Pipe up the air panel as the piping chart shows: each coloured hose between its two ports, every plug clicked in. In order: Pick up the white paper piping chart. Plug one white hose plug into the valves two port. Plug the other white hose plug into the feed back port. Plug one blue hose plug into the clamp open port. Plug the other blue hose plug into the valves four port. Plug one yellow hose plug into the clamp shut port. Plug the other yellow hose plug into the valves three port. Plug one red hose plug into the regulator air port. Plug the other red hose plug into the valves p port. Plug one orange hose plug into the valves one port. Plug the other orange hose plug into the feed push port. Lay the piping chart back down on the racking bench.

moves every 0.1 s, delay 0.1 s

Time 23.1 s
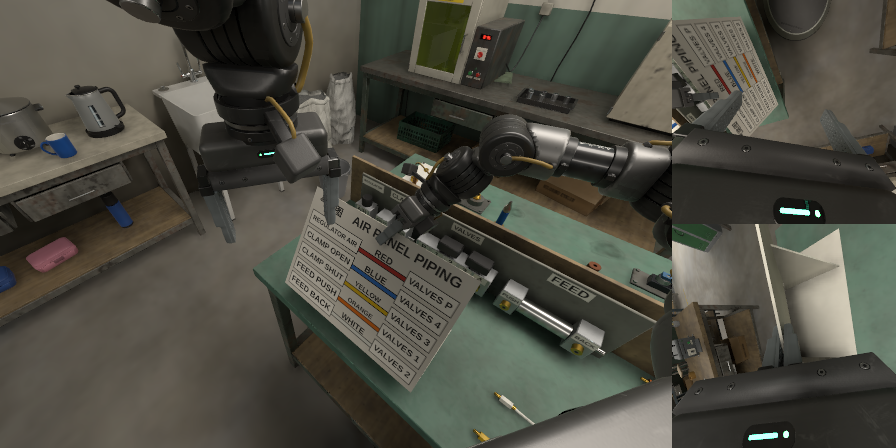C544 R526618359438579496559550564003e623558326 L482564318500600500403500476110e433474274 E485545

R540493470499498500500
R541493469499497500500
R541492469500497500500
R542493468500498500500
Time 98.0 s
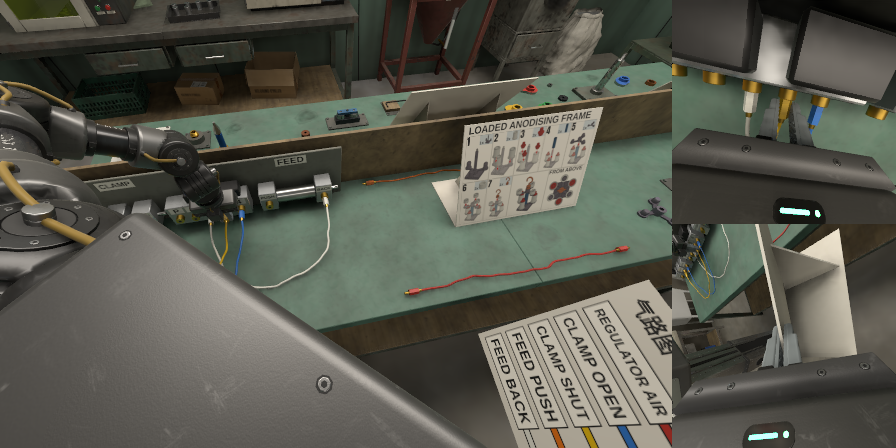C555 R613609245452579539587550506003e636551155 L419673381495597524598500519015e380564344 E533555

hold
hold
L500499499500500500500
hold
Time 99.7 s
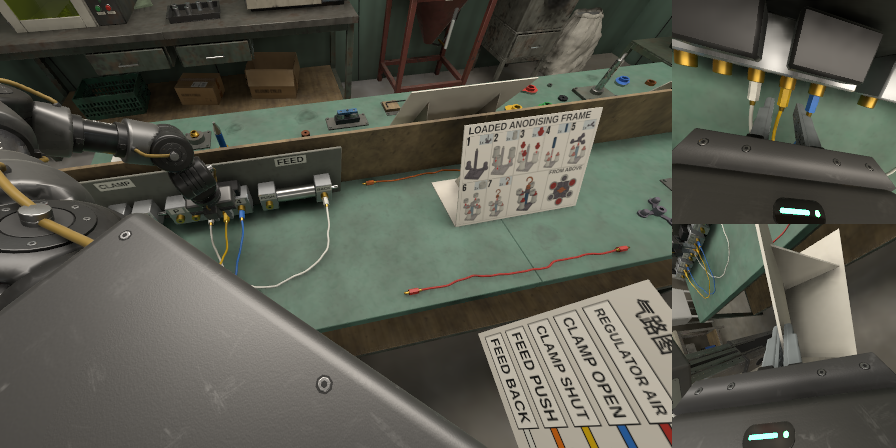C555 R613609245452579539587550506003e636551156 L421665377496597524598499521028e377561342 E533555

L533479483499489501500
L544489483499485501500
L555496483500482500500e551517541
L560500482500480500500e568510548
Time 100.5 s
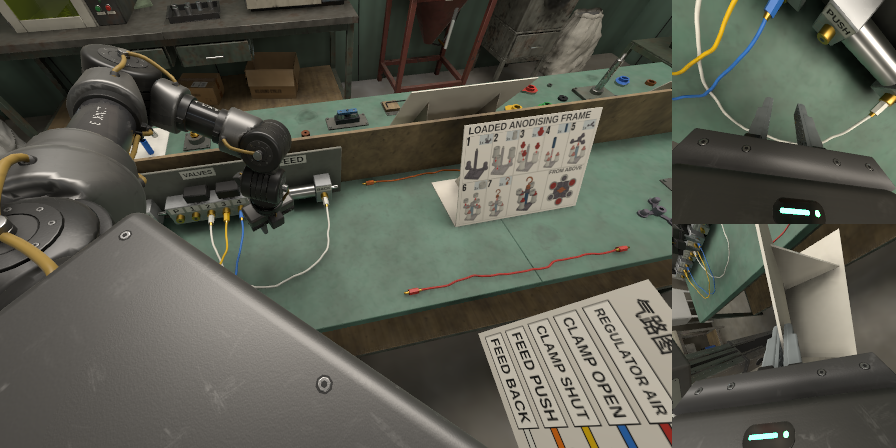C555 R613609245452579539587550506003e636551156 L463659362485597518576500565031e425562369 E533555

L560500481500478500500e593482512
L560500481500479500500e579492503
L560501480499479500500e573493496
L559501480499479499500e568495490
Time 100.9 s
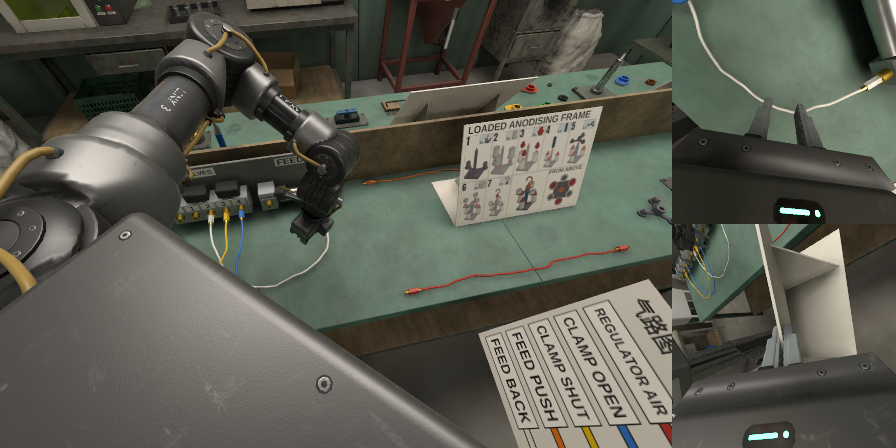C555 R613609245452579539587550506003e635551156 L487659353480597513553500585031e460557371 E533555

L560501481500479499500e563498486
L560500481500480500500e553505484
L560500481499480500500e553501480
L560501481500479499500e552500477
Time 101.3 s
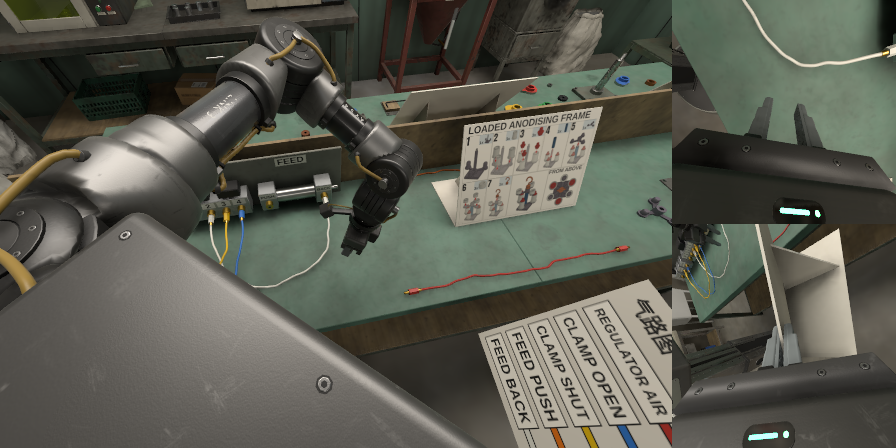C555 R613609245452579539586550506003e635551156 L513660345477597506525500597031e485557364 E533555

L560501482500479499500e550502474
L559501481500480499500
L558501482500481499500e544504469
L553505482500483499500e543505467
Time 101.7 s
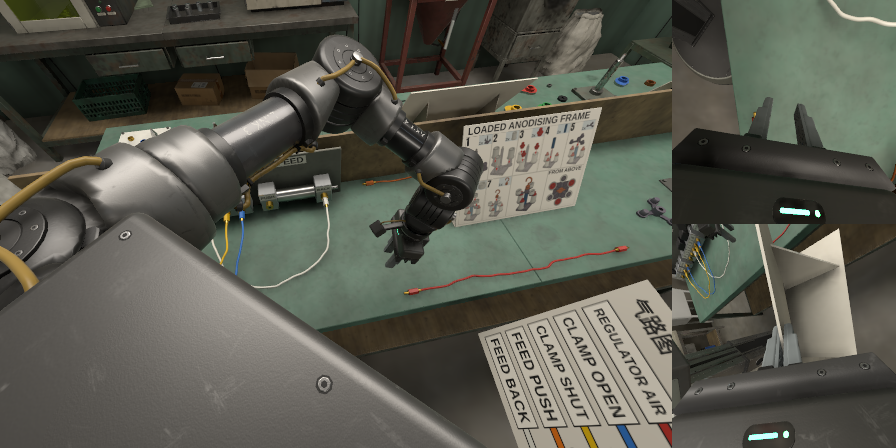C555 R613609245452579539587550506003e635551156 L537661337477597499496500600031e505559352 E533555

L546509486500486499500e537510468
L537514488500490499500
L526517492500495499500
L516516495
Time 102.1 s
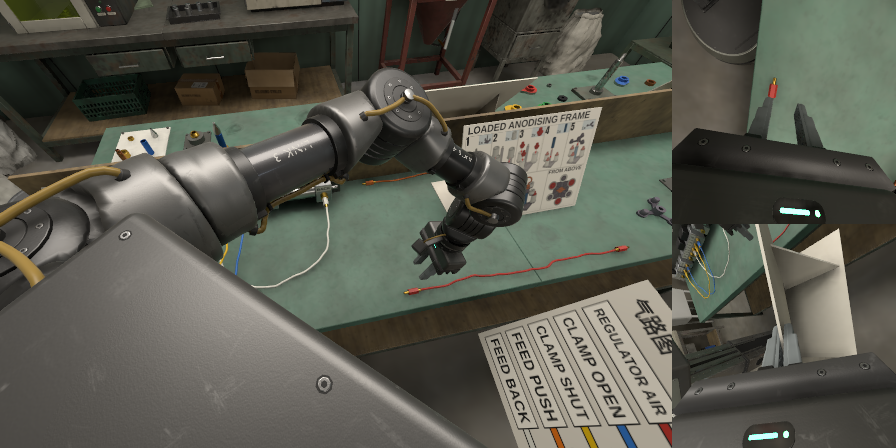C555 R613609245452579539586550506003e635551156 L553665332478597495481501598031e517565339 E533555

hold
hold
hold
hold
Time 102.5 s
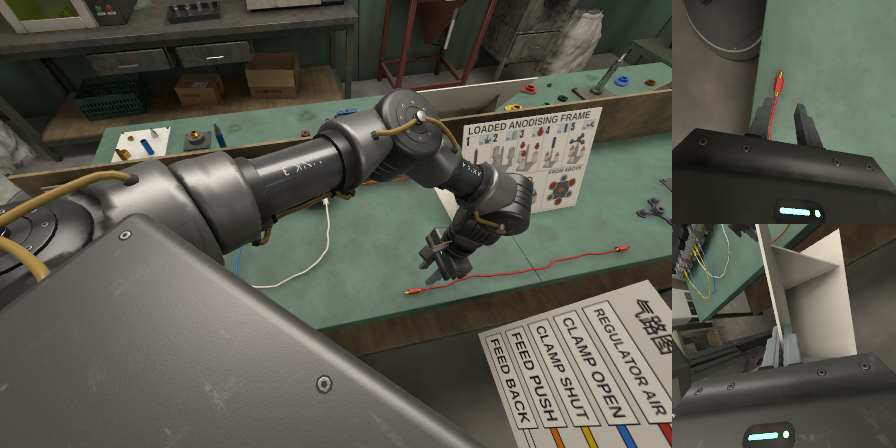C555 R613609245452579539586550506003e635551156 L555668331478598495481500598031e519567337 E533555

L495509496500499500500
L491519492
L489526490
L490527492
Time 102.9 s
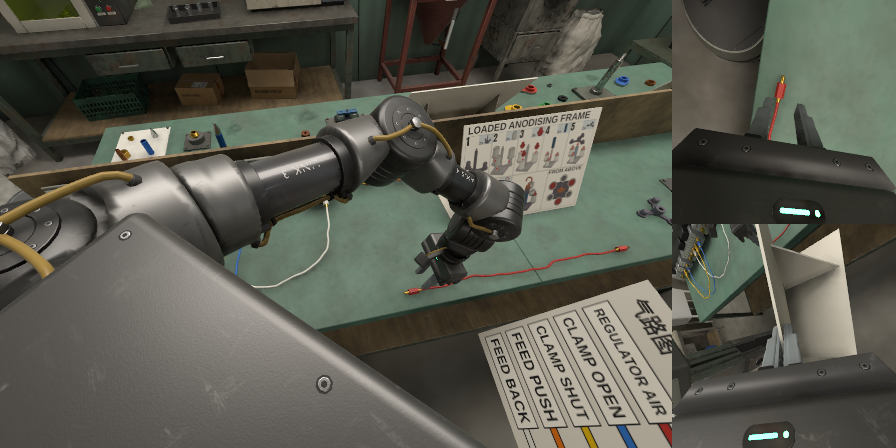C555 R613609245452579539586550506003e635551156 L552674329478597495480501598031e517571337 E533555

L493526495501500500500
L496523497
L499518499
L500514500
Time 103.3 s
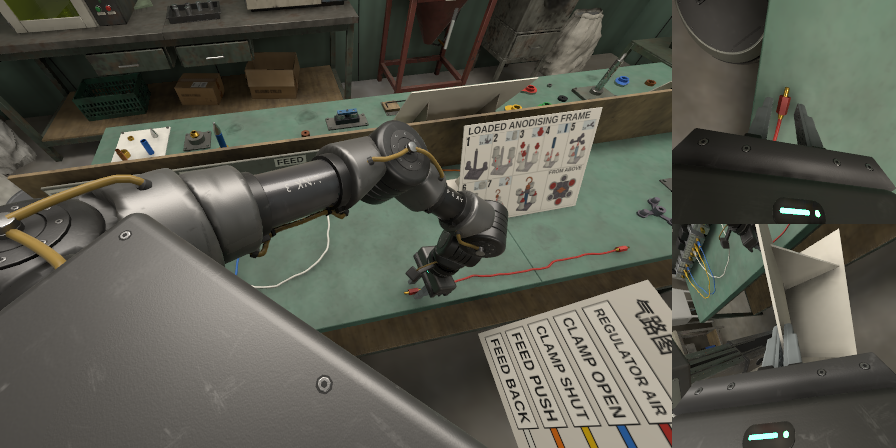C555 R613609245452579539587550506003e635551156 L551684327478597496480500598031e517579334 E533555

L500508500
hold
hold
L500500500500500500469
hold
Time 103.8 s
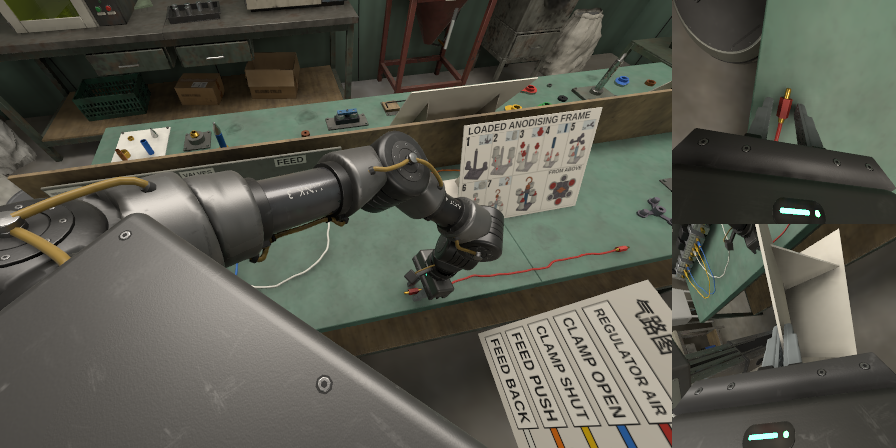C555 R613609245452579539587550506003e635551156 L551686327478598496480500598031e518580333 E533555

hold
L499500501
hold
hold
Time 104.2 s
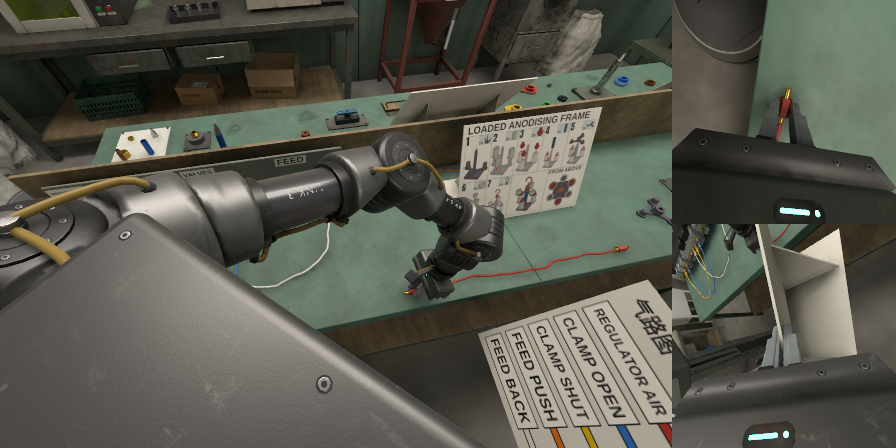C555 R613609245452579539586550506003e635551156 L551686327478597496480500598015e518580333 E533555

hold
hold
L498488500
L494476499
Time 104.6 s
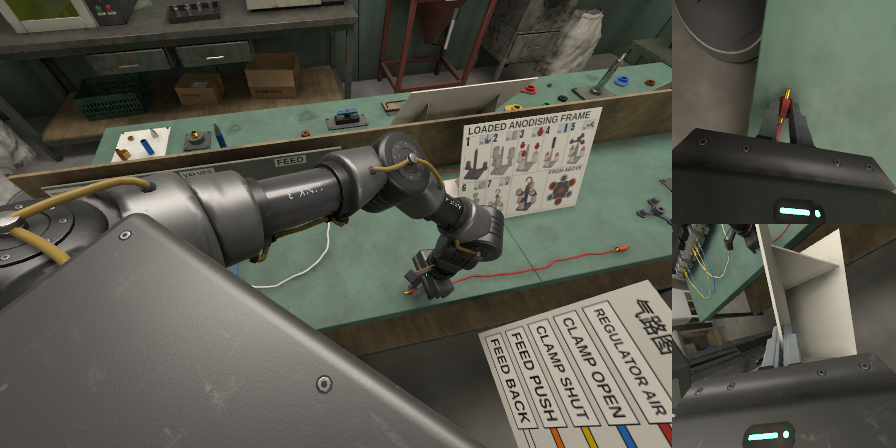C555 R613609245452579539586550506003e635551156 L550684327478597496480500598015e517579334 E533555

L483470499499501500500
L469472497
L453481495499502500500
L442491494499503500500e460491536
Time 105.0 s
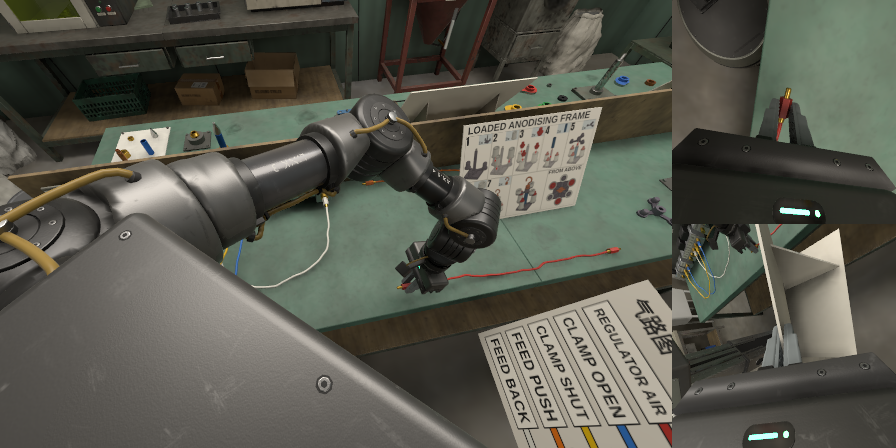C555 R613609245452578539586550506003e635551156 L539674326478598496482500598015e507571347 E533555

L435497493498503500500
L433499493498502501500
L434500492498502501500
L433500492498503501500
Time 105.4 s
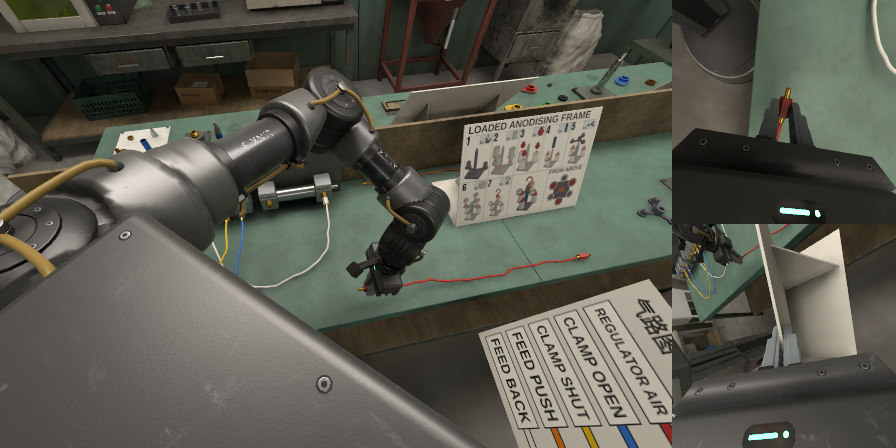C555 R613608245452579539586550506003e635551156 L512673324478598495486502599015e489571360 E533555

L433499493499503500500e456500519
L433499493499503500500
L434499493499503500500
L434499493498503501500
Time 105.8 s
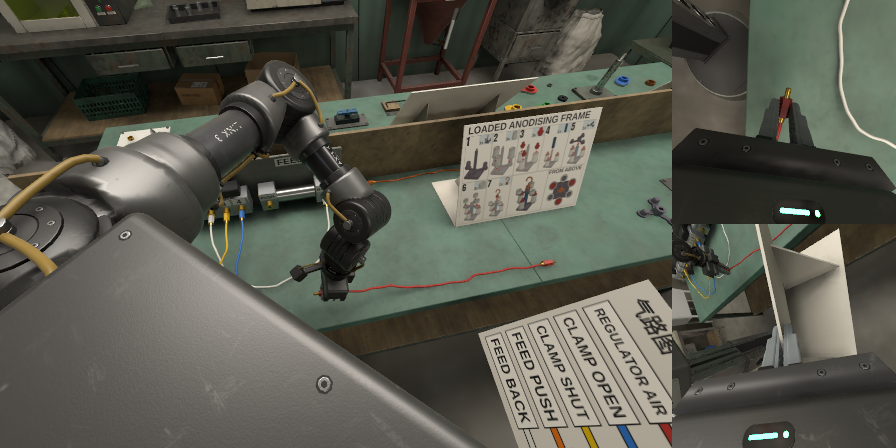C555 R613609245452579539586550506003e635551156 L485672321479598495490503599015e470572367 E533555

L433499493498503501500
L434500492499503500500e439510505
L434499492499503500500e429512500
L433499493e425508494
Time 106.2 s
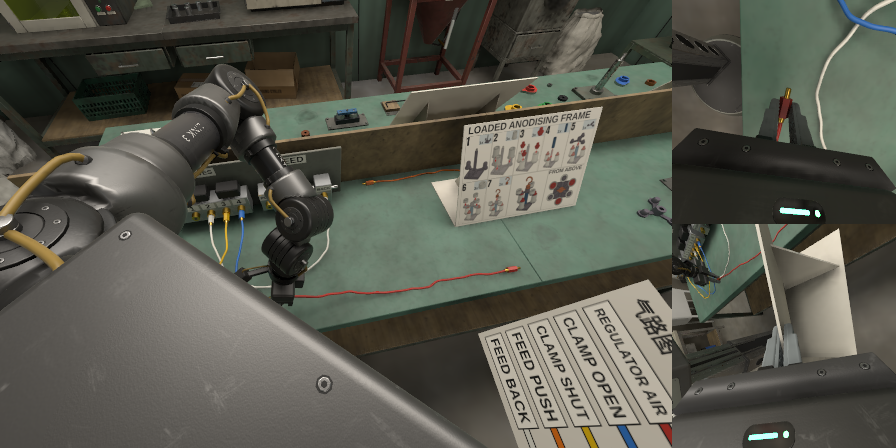C555 R613609245452579539586550506003e635551156 L457672318478597494495505600015e444576369 E533555

L434499493499502500500e419503487
L434500492499503500500e410501477
L434500492499503500500e403495466
L433499493499504500500e400484454
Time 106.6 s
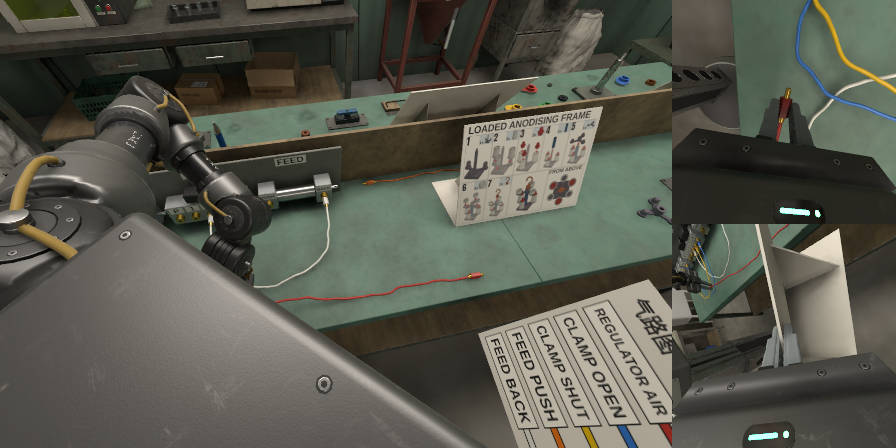C555 R613609245452579539586550506003e635551155 L430672316478597493498507600015e407576360 E533555

L434498496500505500500
L434498499500507500500
L435498504500511500500
L436497508500514500500
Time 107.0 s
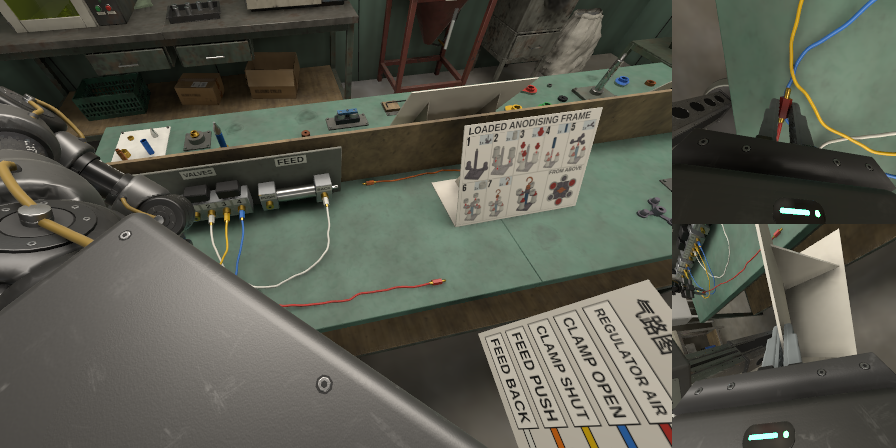C555 R613609245452579539587550506003e636551156 L403672316477597494508508599015e374563338 E533555

L435495514501519499500
L437494520501523499500
L438494526502527499500
L443494531502530499500
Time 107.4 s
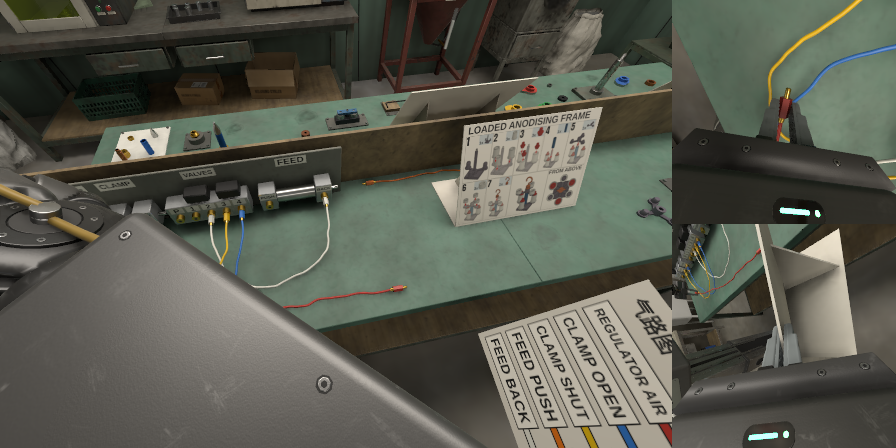C555 R613609245452579539587550506003e636551156 L377670324477597502538507592015e360547316 E533555

L444494535502533499500
L445493537502534499500
L445493537502534498500
L446494535502534498500
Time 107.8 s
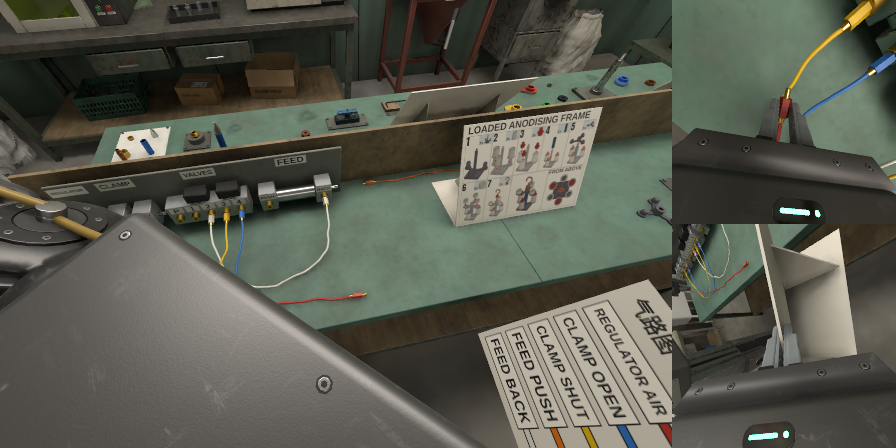C555 R613609245452579539586550506003e635551156 L353667339483598514575504566015e357540308 E533555

L449494533502532498500
L455495530502528499500e502506508
L464500525501522499500e502513510
L473505518500515499500
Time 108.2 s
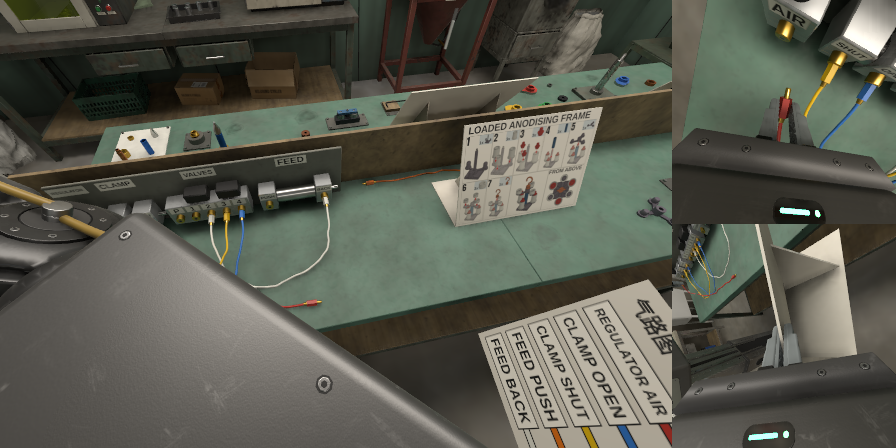C555 R613609245452579539586550506003e636551156 L335665351493597521595500531015e358542311 E533555

L481511514500510500500
L485516511500507500500
L489519509501504500500e511523526
L492518507e513523526
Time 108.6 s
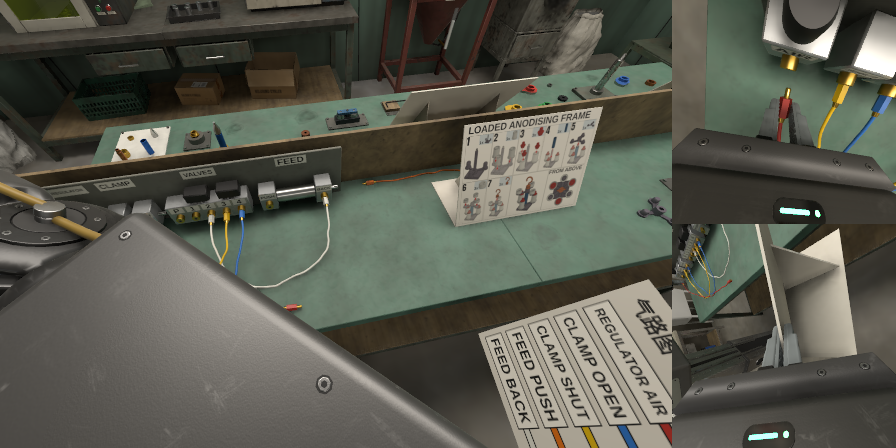C555 R613609245452579539587550506003e636551156 L328671357496597522598499520015e361550320 E533555

L496511503
L499504501500500501500
L499500499
hold
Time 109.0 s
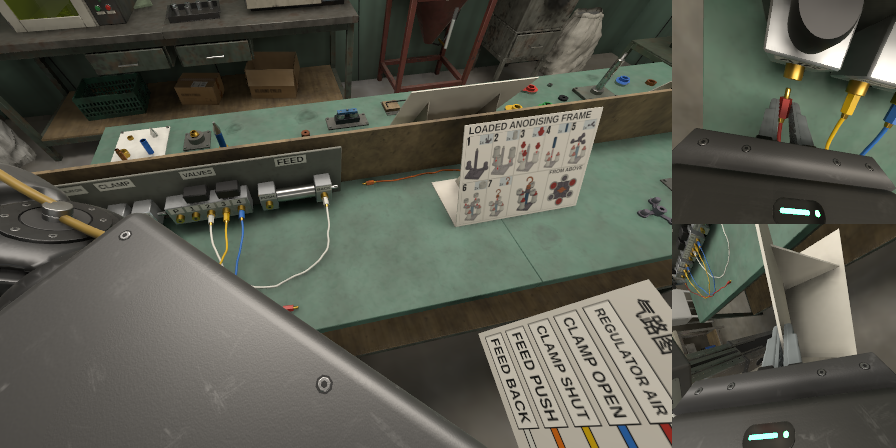C555 R613609245452579539587550506003e636551156 L327674357495597522598500519015e363554323 E533555

hold
hold
L500500504
L500499508500501499500
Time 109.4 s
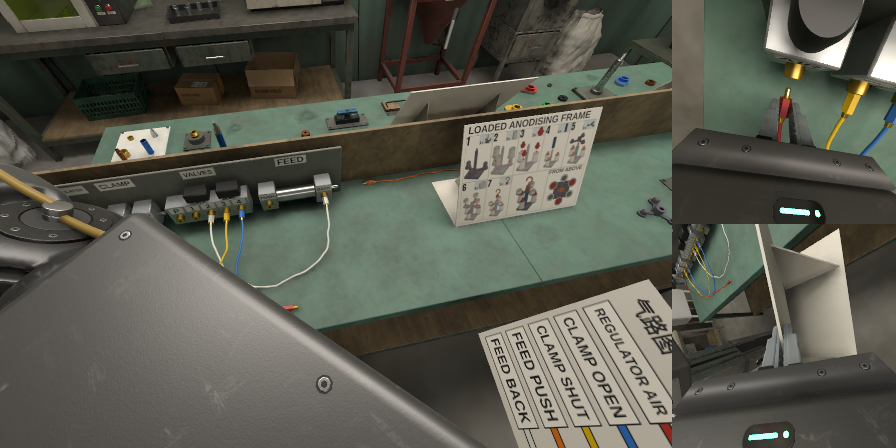C555 R613609245452579539587550506003e636551156 L327674358495597522598500520015e364554323 E533555

L500499509
L499499508500500500500
L498499507
L498500508501500500500
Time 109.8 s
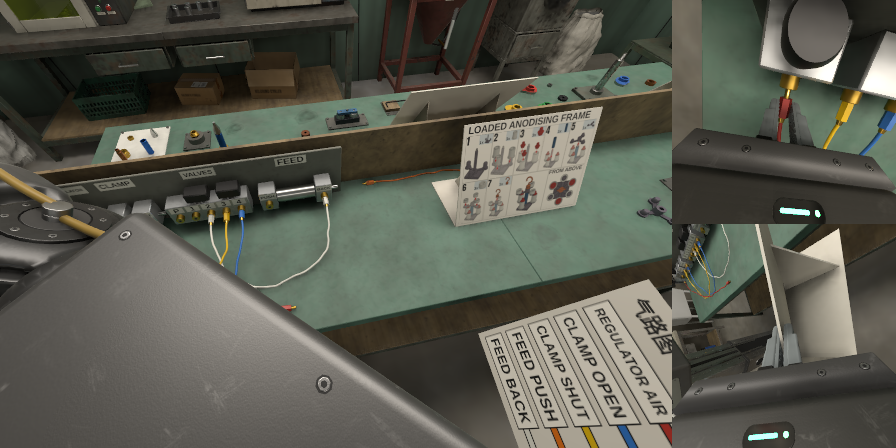C555 R613609245452579539586550506003e635551156 L327673361496597522598500519015e364555325 E533555

L499501510
L498501512502500501500
L498501513503500501500
L497501515
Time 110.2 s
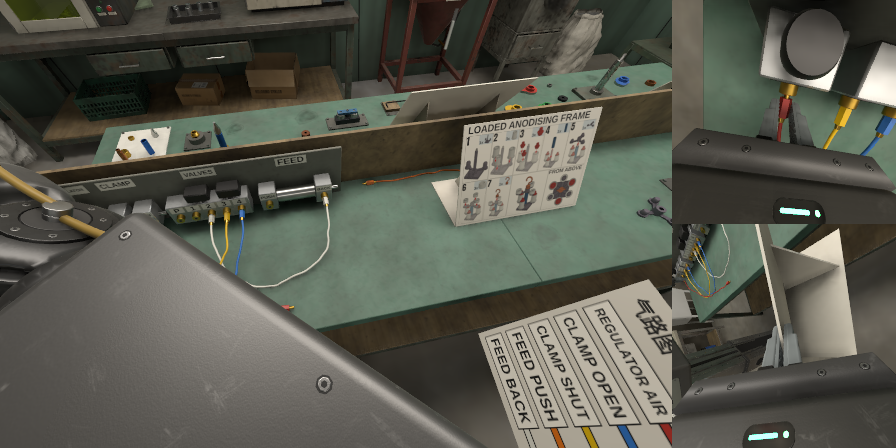C555 R613609245452578539586550506003e635551156 L326673363496597522598500519015e365556327 E533555

R499499501 L498501516504500501500
L498501513505500501500
L500501505503500501500e500499501
Re500499500 L501500500501500500500e501497502
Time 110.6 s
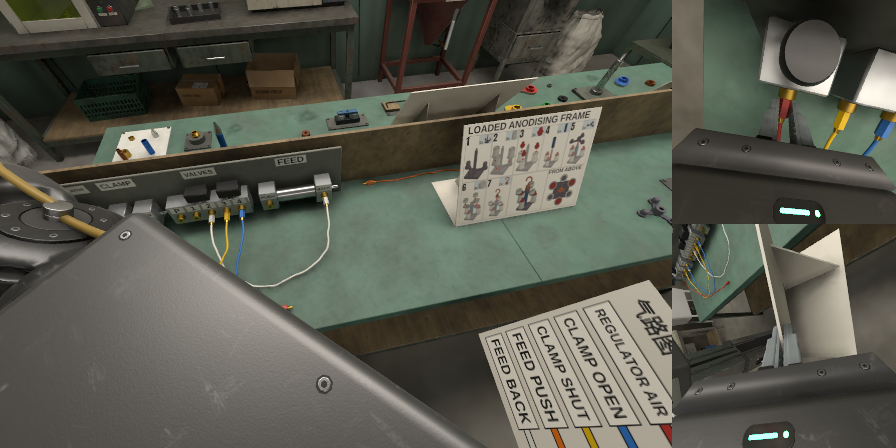C555 R613609245452578539586550507003e635551156 L326674365496597524598500519015e365557328 E533555

L501500499500500500500e499496501
hold
R500500500 L502500499
hold
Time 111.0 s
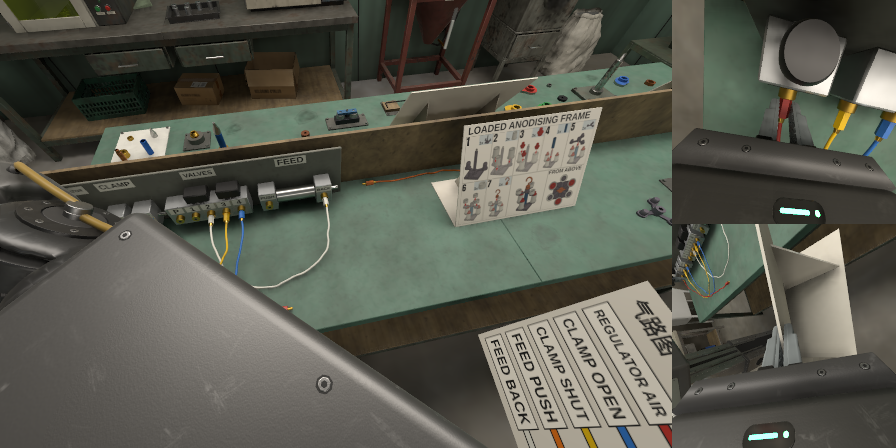C555 R613609245452579539586550506003e636552156 L326674363495597524598500519015e366556327 E533555

hold
L500500500500500500500
hold
hold
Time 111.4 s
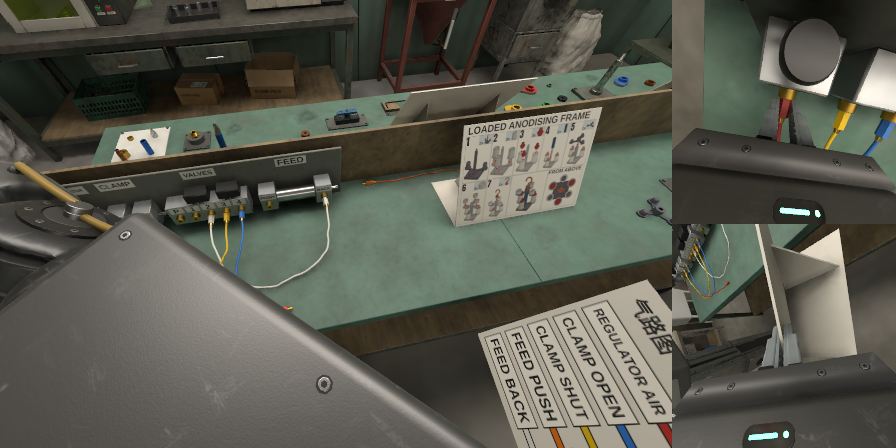C555 R613609245452579539587550506003e636552156 L326674363495597524598500519015e366557327 E533555

hold
L500500500500500500513
hold
hold
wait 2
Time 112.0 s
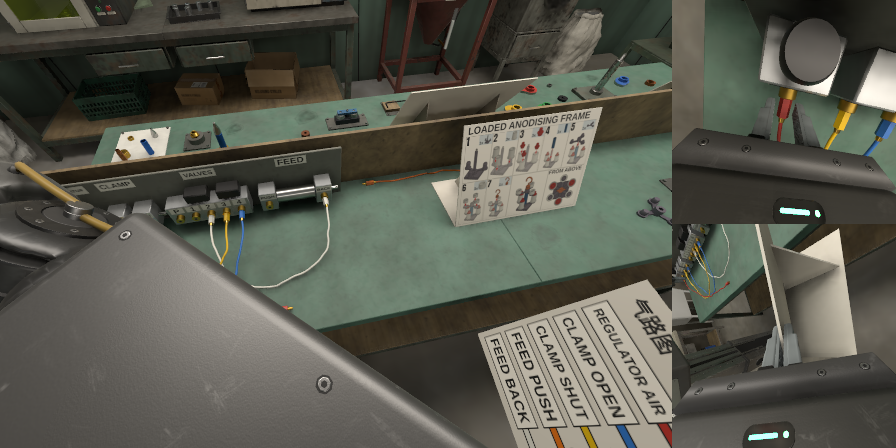C555 R613609245452579539587550506003e636552156 L326674363495597524598500519028e366556327 E533555

hold
R500499499 L501496498
L502486494500501499500
L506476489500502499500
L513469485500505500500e492459480
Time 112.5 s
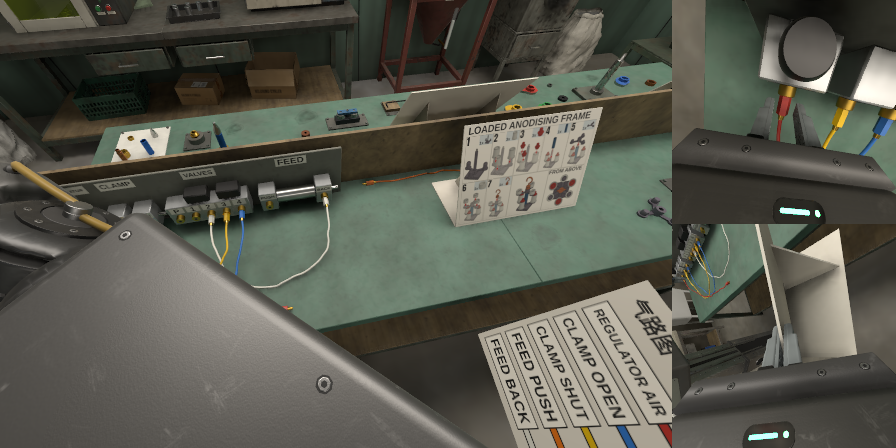C555 R613609245452579539587550506003e636552155 L327670362496597524598500519028e363550322 E533555

L523470483500510500503e494460482
L537480484500517500500e498466487
L549492485500522499500e499478491
L556501484499527499500e501485496
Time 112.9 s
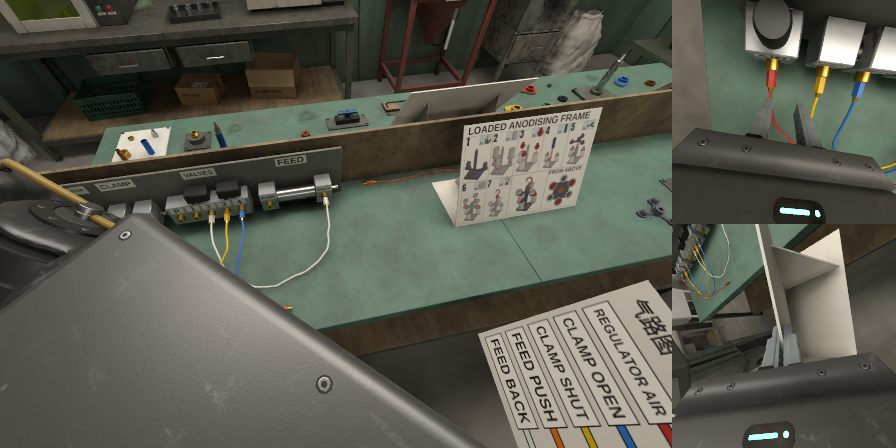C555 R613609245452579539587550506003e635552156 L338660355500597524600500501031e361536317 E533555

L560504484499529499500e502490500
L562506483500530500500e502494502
L562505483500530500500
R500499500 L562505482500530499500
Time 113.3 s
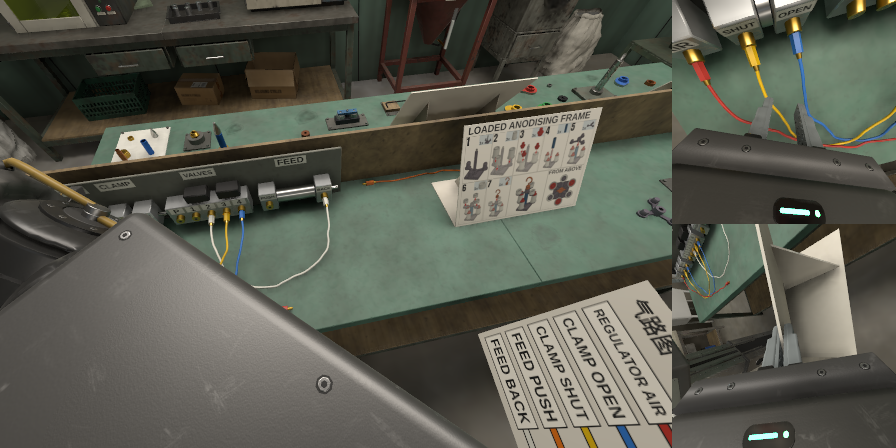C555 R613609245452579539587550506003e636552156 L363662348509597522592501460031e362533317 E533555

L562505483499530499500
L562505483499530500500
L562505483500530500500
L562505483500530499500
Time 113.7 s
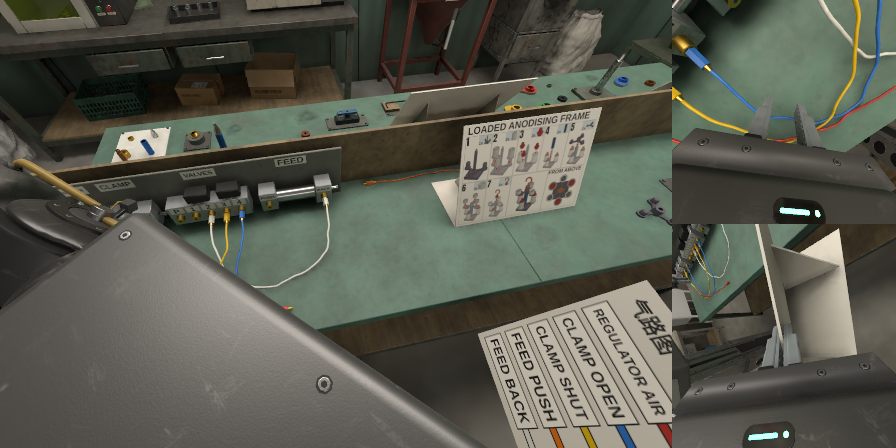C555 R613609245452579539587550506003e636552156 L389664341517597516567501426031e364536321 E533555

L563505483500530499500
L561504483499530500500
L563504483499530500500
L562505484500530500500
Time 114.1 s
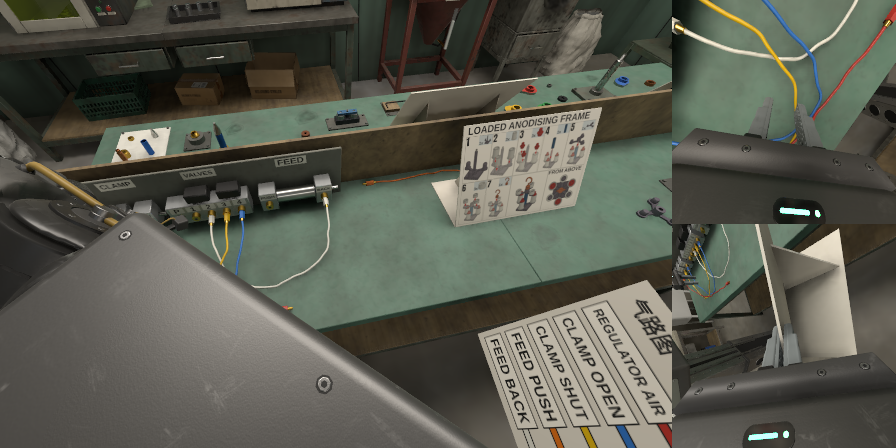C555 R613609245452579539587550506003e636552156 L415666333522597507529500404031e366546327 E533555

L561505484500529500500
L560504484500529500500
R500499499 L558505484500527500500
L550507486500522500500
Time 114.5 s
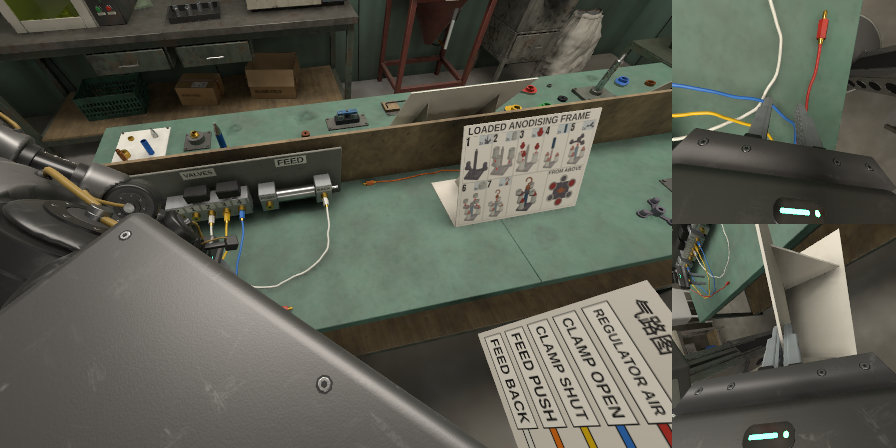C555 R613609245452579539587550506003e636552156 L440668326523597497487500401031e374566337 E533555

L542509488500517500500e535542525
L531510491500510501500e530532521
L520508494500504501500
L509505496
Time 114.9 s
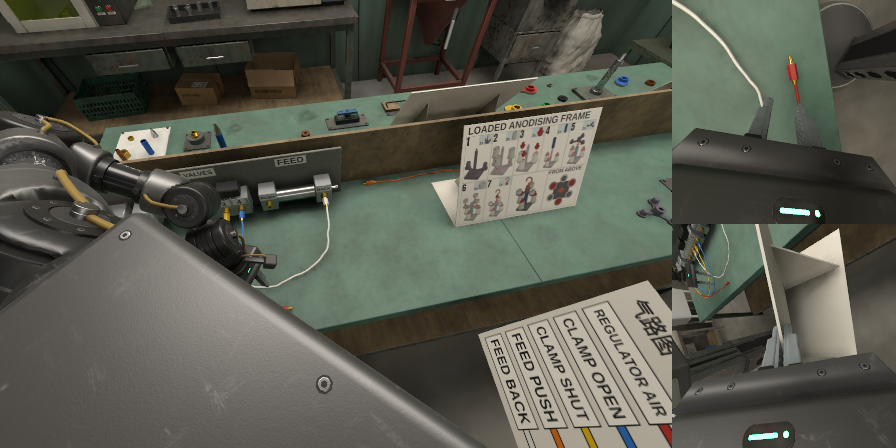C555 R613609245452579539586550506003e635552155 L456671321521597493467501406031e386580345 E533555

hold
hold
hold
L503502498500495500500
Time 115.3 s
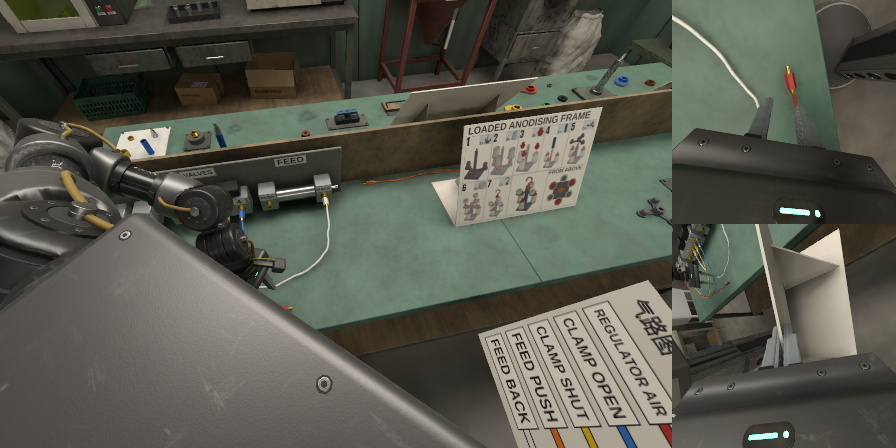C555 R613609245452579539587550506003e636552156 L457672321521597493467500406031e387581345 E533555

L507505496500488500500
L511508493500479500500
L514510491500474499500
L514514490500474499500
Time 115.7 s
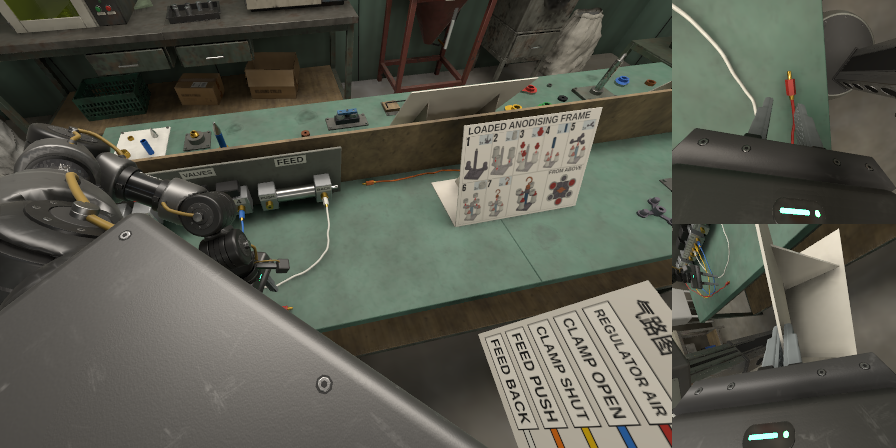C555 R613609245452579539586550506003e635552155 L460674319522597497487500401031e390587345 E533555

R500499501 L511517492500479500500
L506519495500487500500
L502519499
L500516500
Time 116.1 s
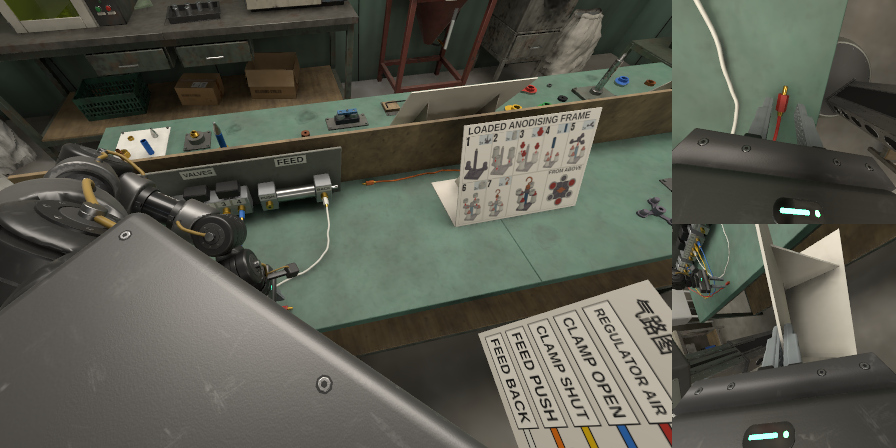C555 R613609245452579539586550506003e635552156 L464682316522597503513500401031e392595342 E533555

R499499499 L500512500500500500469
L500506500
L500502500
hold
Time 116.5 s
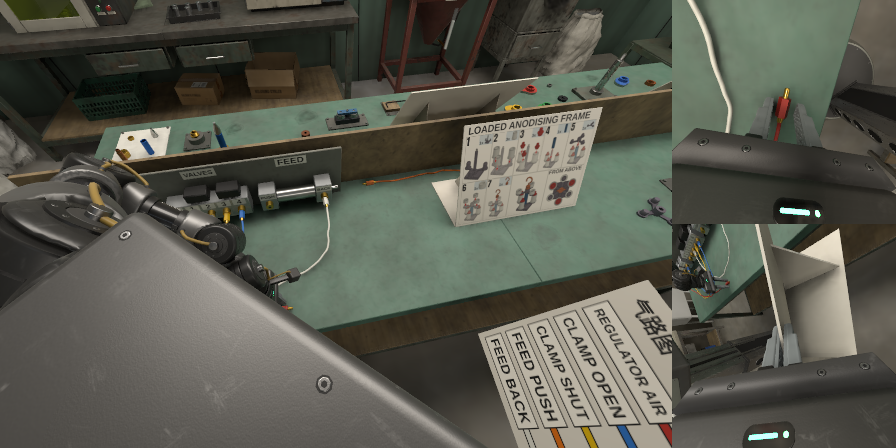C555 R613609245452579539587550506003e636552156 L465686316522597503513500401016e392596341 E533555

hold
hold
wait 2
L499489501
L497478502500498500500
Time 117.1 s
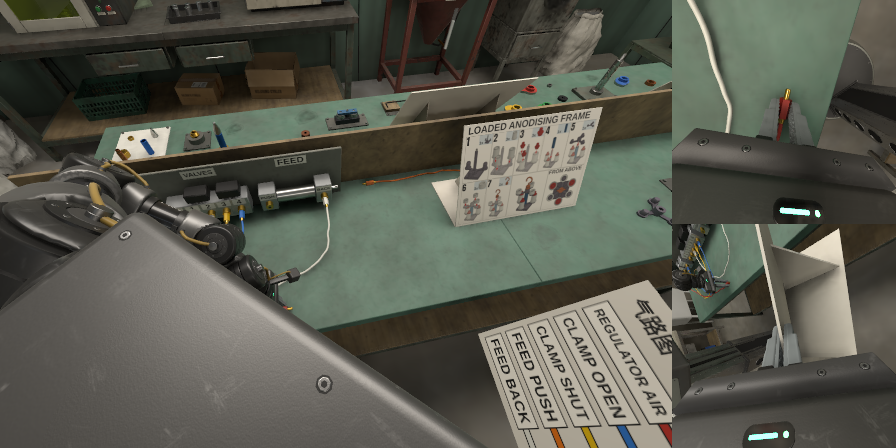C555 R613609245452579539586550506003e635552156 L464684316522597503513500401015e392595342 E533555

L490470507500494500500
L480470514500488500500
L469477522500481500500
L459485529499474500500
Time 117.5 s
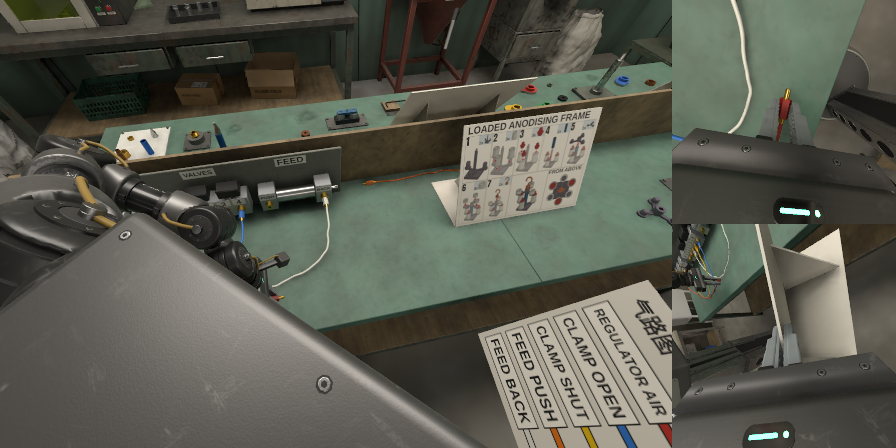C555 R613609245452579539586550506003e635552156 L457673322522597507529500404015e385584342 E533555

L452489533500471500500
L450490535500469500500
L450491536500469500500
L450491536500469500500
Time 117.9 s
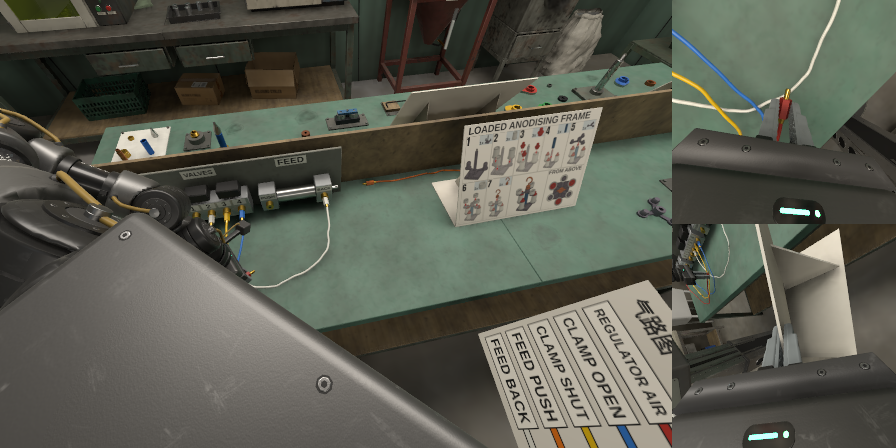C555 R613609245452579539587550506003e636552156 L437669336517597514567499425015e372564335 E533555

L449491536501468500500
L450491535501469500500
L449491536500469500500
L448490535500468501500
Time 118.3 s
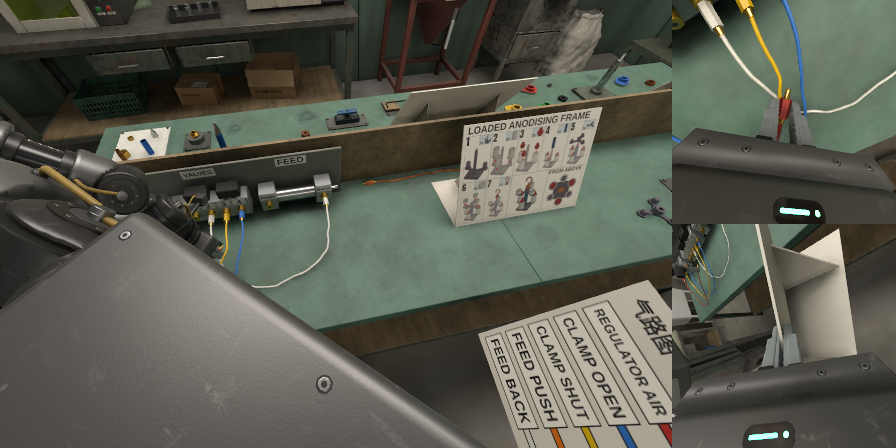C555 R613609245452579539586550506003e636552156 L416665351509597521593499462015e367550330 E533555

L450491534500469501500e493483488
L454492532500472501500e496489492
L461495527500476500500e498495496
L470500519500482500500
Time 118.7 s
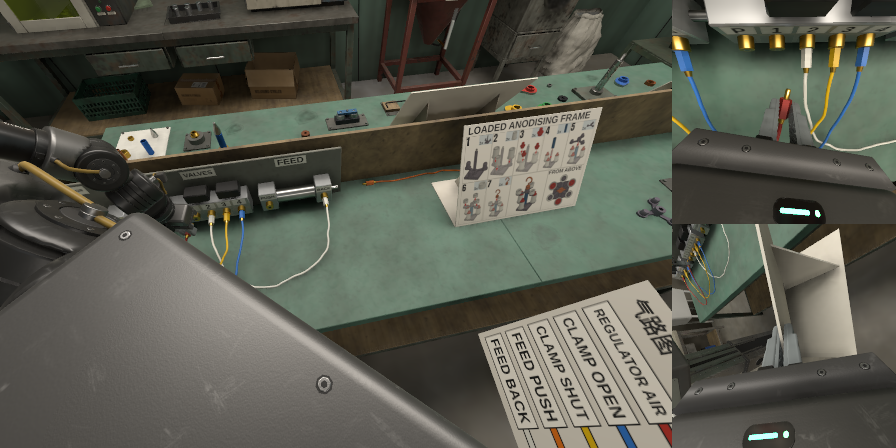C555 R613609245452579539586550506003e636552156 L397662364500598522600500502015e366544327 E533555

L477507514500487500500
L482513510500491501500
L486518506500494501500
L489520503500496500500
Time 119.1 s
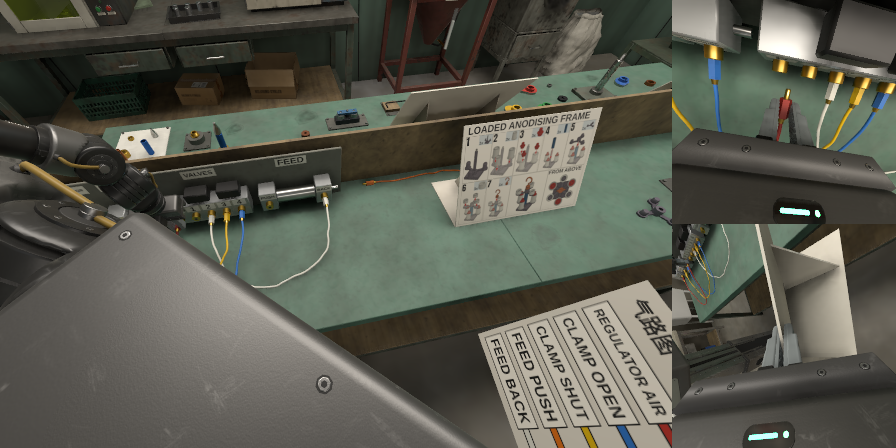C555 R613609245452579539587550506003e636552156 L389667369496598522599500517015e366547328 E533555

L492521501
L495518500
L498511500
L499504500
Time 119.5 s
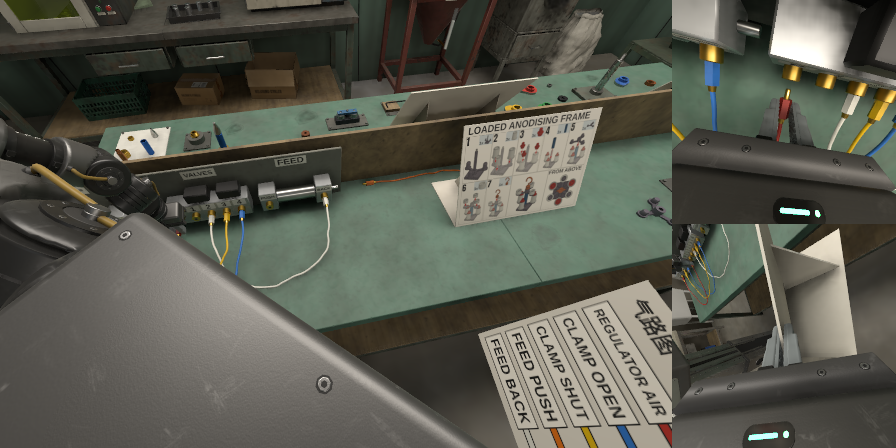C555 R613609245452579539587550506003e636552156 L387674370497598522598499519015e368552330 E533555

hold
hold
L500499502
L500498505
L500499507
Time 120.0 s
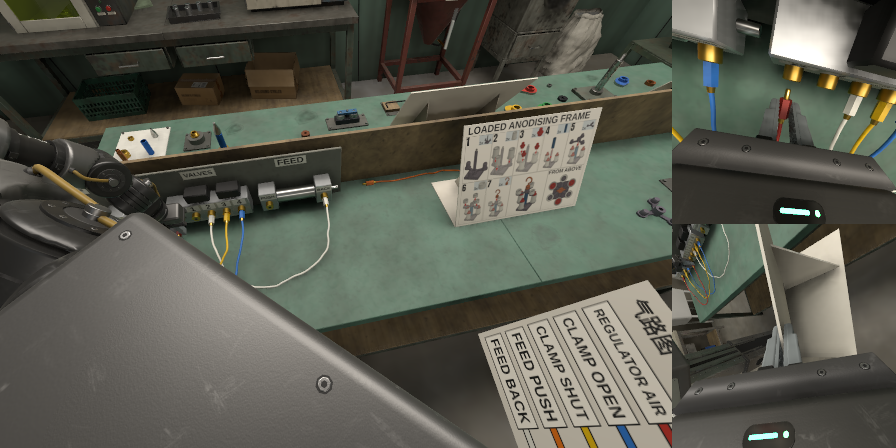C555 R613609245452579539587550506003e635552156 L387674370496598522598499519015e368552331 E533555

L499500508
L499500507501500501500
L499500507
L499500509
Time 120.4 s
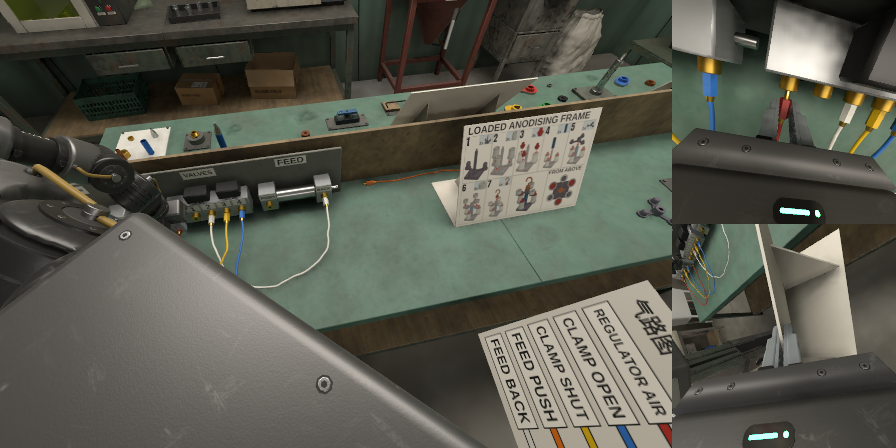C555 R613609245452579539587550506003e636552156 L387674373495597522598500519015e368553331 E533555

L498500512502500500500
L498500514
R499499501 L498500514503500500500
L498500514504499500500
